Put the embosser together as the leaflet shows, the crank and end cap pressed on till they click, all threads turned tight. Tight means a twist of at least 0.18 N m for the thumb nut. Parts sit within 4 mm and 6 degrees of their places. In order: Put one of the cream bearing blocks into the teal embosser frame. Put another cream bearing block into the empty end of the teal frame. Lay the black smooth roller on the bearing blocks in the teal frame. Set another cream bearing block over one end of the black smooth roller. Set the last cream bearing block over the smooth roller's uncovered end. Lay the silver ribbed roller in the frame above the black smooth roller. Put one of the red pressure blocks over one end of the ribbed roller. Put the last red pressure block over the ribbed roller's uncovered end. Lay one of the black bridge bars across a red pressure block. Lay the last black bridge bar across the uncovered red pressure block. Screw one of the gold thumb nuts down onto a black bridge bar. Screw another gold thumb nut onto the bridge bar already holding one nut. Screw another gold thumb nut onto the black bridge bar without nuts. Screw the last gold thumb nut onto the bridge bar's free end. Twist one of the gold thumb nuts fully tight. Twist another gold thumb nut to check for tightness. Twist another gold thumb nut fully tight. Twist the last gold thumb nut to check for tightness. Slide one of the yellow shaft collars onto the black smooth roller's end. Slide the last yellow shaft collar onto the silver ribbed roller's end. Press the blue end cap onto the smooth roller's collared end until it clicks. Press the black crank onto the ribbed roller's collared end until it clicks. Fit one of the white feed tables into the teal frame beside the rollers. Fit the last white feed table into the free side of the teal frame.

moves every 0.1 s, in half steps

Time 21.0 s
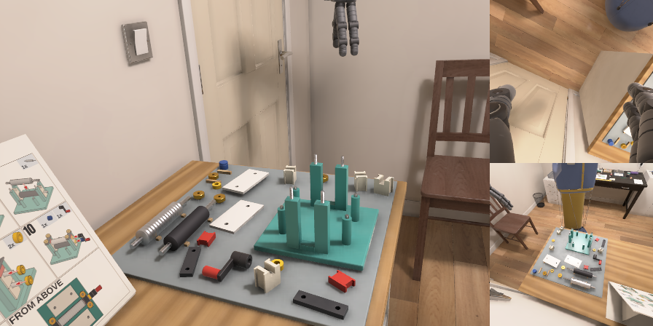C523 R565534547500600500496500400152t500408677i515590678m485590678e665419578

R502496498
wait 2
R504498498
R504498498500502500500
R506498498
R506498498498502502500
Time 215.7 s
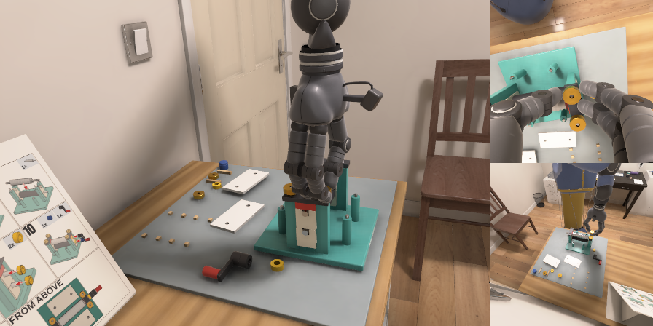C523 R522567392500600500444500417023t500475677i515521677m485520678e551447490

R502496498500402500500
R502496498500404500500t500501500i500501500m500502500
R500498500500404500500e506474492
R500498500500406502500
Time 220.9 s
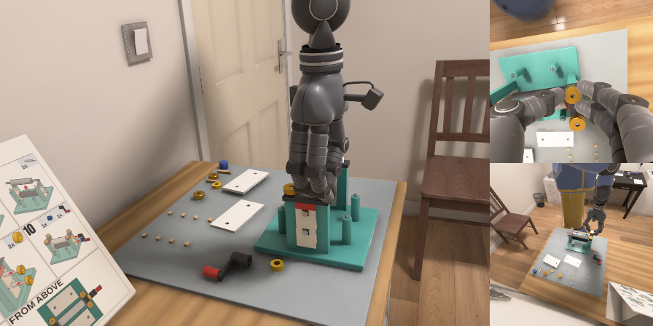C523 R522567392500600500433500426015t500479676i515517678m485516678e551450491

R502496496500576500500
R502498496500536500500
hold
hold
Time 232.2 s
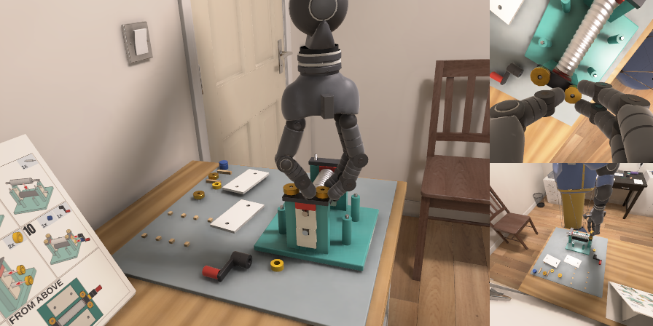C523 R522567391500600499600500497015t500479676i515518678m485516677e556429482

R504498500502596500500
R504498500502596500500e488536514
R504498500500598500500
R506498500500598498500e490534516
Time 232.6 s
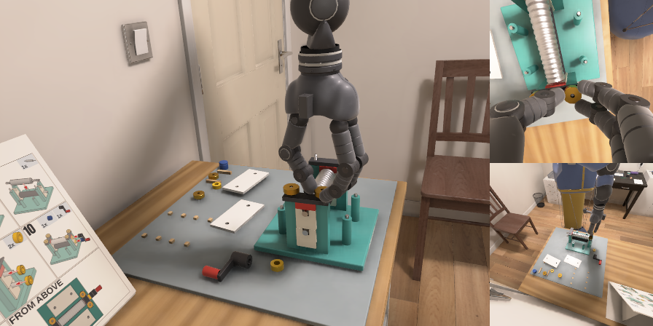C523 R522567392500600500578500438015t500479676i515518678m485516677e554436486

R506498500500594498500
R506498498502590500500e494518504
R506498498502588500500e498508502
R506498498500590498500
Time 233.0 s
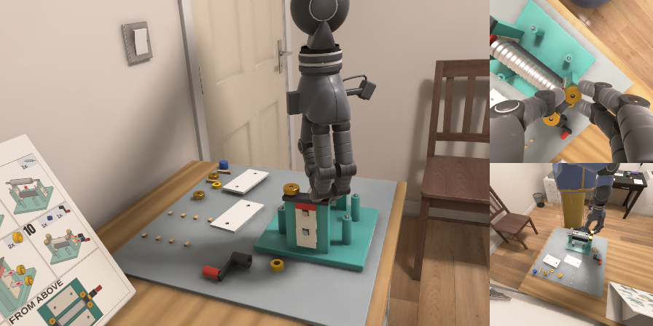C523 R522567392500600500512500401015t500480676i515518678m485516677e553440488

R506496498500594498500e492532510
R506498496500598500500
R506498496500598500500e492532506
R506498496500598500500
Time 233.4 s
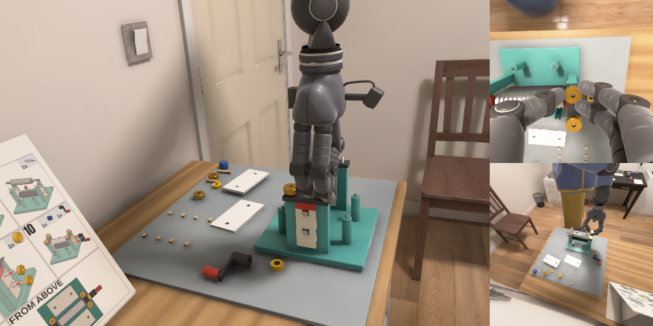C523 R522567392500600499450500413015t500480676i515518678m485517677e552446491

R504498494500594500500e494528504
R504496494500564500500
R502498494500526500500
R502498496
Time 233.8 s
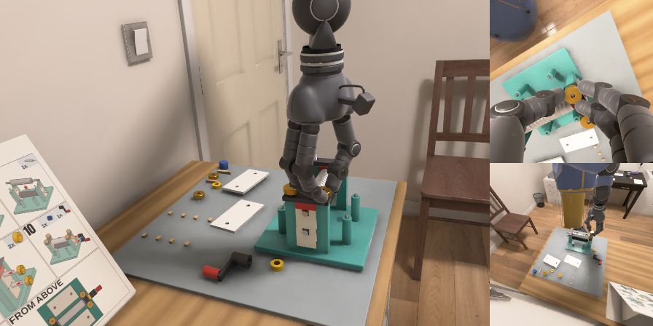C523 R522567392500600499416500446015t500480676i515518678m485516677e551450492

hold
Rt500510497i500491497m500493498
Rt500504499i500496499m500497499e500494494
R502496496500498500500t500499500i500501500m500501500e502484492
Rt500498500i500502500m500502500e504480490
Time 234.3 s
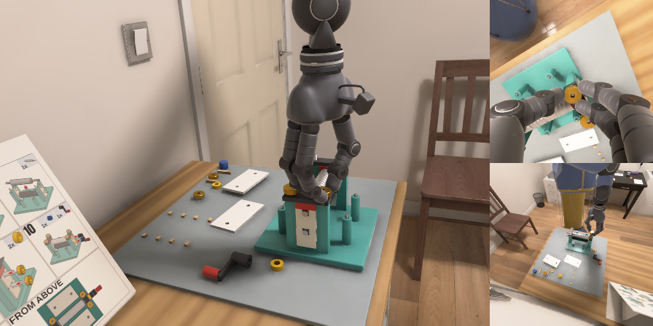C523 R522567392500600500416500445017t500479677i515519678m485517678e551447491

R504498496500494500500t500498500i500503500m500503500e504480490
R504498496500464500500t500498500i500503500m500503500e504478490
R502498498500428500500
R500498500500412500500e506476490
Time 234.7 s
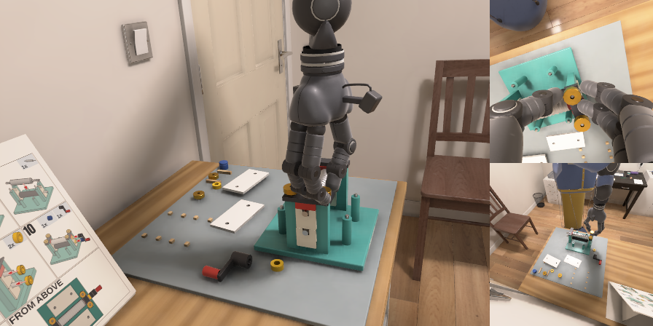C523 R522567392500600500434500425023t500476677i515522678m485520678e552442489

R500496500500412500500t500501500
R502496498500412500500t500500499i500501500m500501500e502492498
R502496498500408500500m500502500
R500498498500404502500
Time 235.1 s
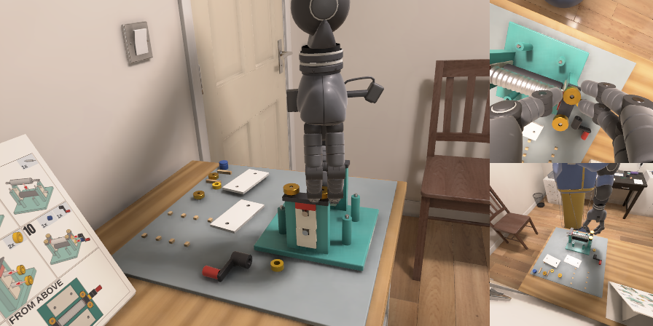C523 R522567392501600500496500400024t500476676i515523678m485521678e553438487

R500498498500402502500e506474486
R502498496500402500500
R502496496500404500500e508472484
R502498498500404500500
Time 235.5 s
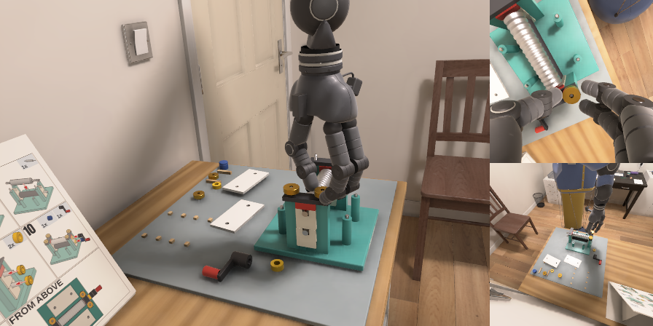C523 R522567392500600500564500423025t500476676i515523678m485523678e555432483

R502498498500402502500e510470482
R502498496500402502500
R502496496500402500500e510470480
R502496498500402500500
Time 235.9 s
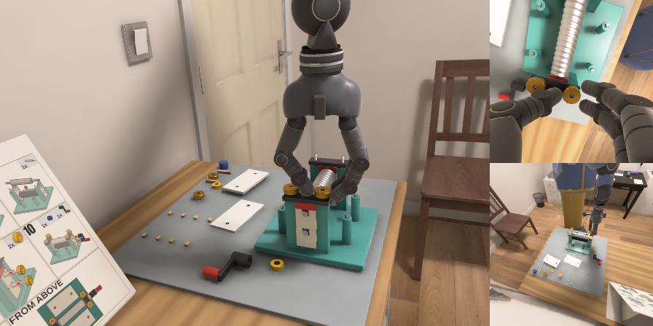C523 R522567391500600500599500486025t500475676i515523678m485523678e557424479

R502498498500402500500t500500501e510470478
R502498496498400500500
R502496496498398500500e512470474
R502496498500398502500
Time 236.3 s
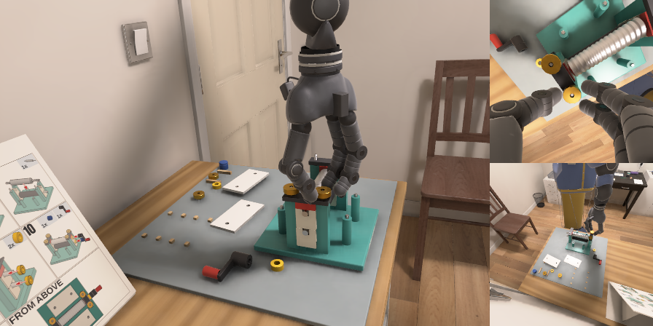C523 R522567391501600500581500558025t500475677i515523678m485523678e560417473

R504496498500398502500
R504498498500398500500e514472470
R502498498500396500500
R502496498500400502500e516472468
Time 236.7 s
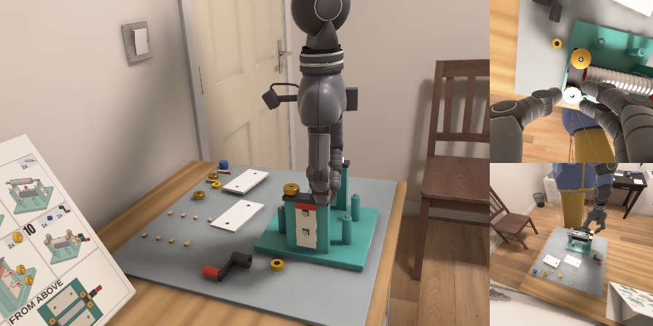C523 R522567391500600500518500598025t500475677i515523678m485523678e564410466

R504498498498432500500
R504498498500474500500
R502498500500496500500
hold
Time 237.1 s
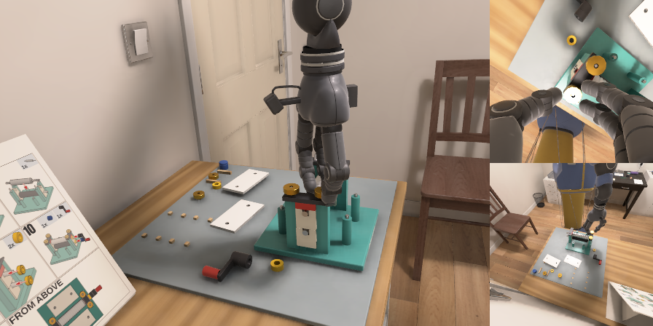C523 R522567391500600500487500599025t500475677i515523678m485523678e565407463

Rt500503500i500496500m500498501
Rt500506500i500494500m500496501
Rt500506500i500494500m500495500e490514512
R502498498500502500500t500501499i500498499m500494499e486522520
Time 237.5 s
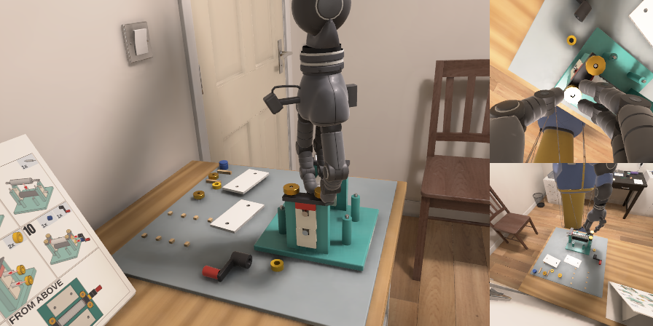C523 R522567391500600500487500599019t500478677i515520679m485520679e565408465

R500498498500506500500t500500499i500499499m500494499e486524520
R500498500500536500500t500504499i500496499m500498500e484530522
R502498498500576500500t500510498i500494499m500497499
R502498498502596500500t500513496i500492498m500494498
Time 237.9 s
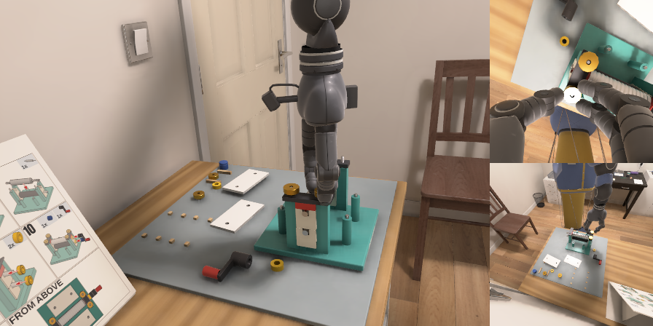C523 R522567391500600499507501600017t500478677i515518678m485518679e562413471

R500498498502602500500t500513495i500492497m500493497e482538524
R500498498500602500500t500514495i500491497m500493497
R502498500500602500500t500514495i500490496m500493497e484538526
R502498500502602500500
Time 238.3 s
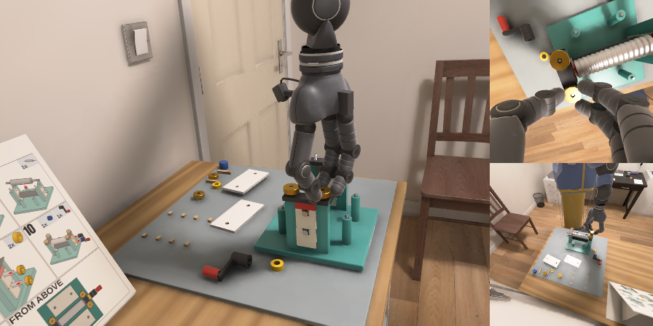C523 R522567391500600499580501560015t500480677i515518678m485516678e559421477

R502498500502600498500
R502498500500598498500e486538522
R504498500500598500500
R504498500502598500500
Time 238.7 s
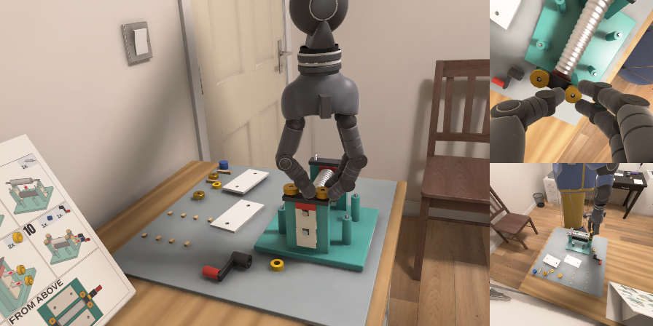C523 R522567391500600499599500490015t500480677i515518678m485516678e556428482

R504498500502598498500e488536516
R506498500500598498500
R506498498500598500500e490534516
R506498498502598500500
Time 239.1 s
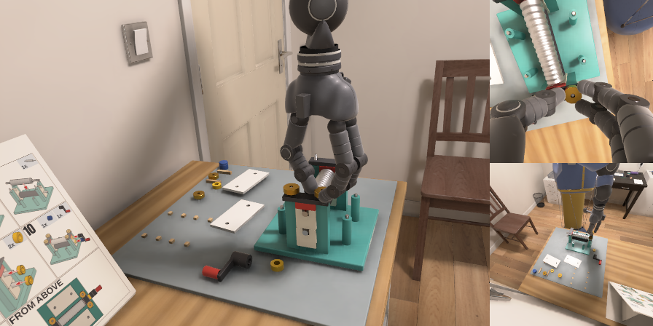C523 R522567392500600499567500426015t500480677i515518678m485516678e554435486

R506498498502598500500e490534510
R506498496500596498500e494520508
R506498496500590498500e496512504
R506498496500586500500
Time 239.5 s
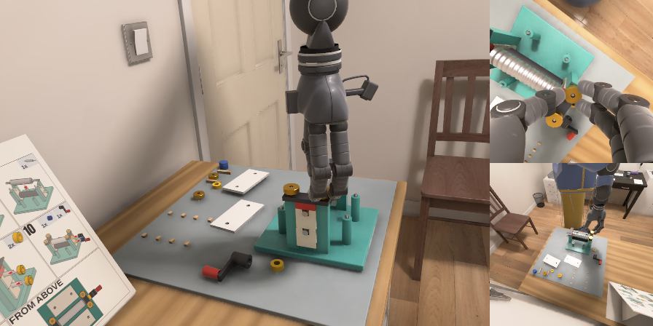C523 R522567392500600500502500400015t500480677i515518678m485517678e553439488

R506498496500590500500e494528512
R504498496500596500500
R504496494500598500500
R504498494500598500500e492532508
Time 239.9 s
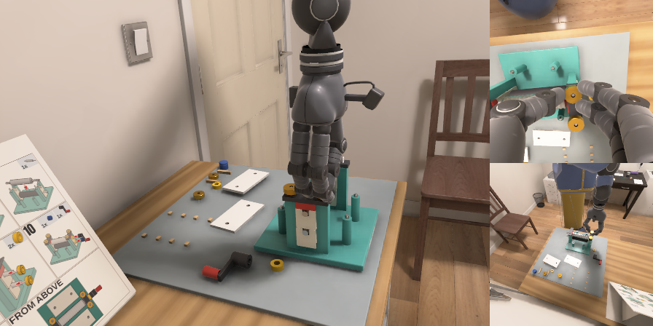C523 R522567392500600500437500422015t500480677i515518678m485517678e552446490

R502498494500570498500
R502496494500530500500
R502498498500496500500
hold
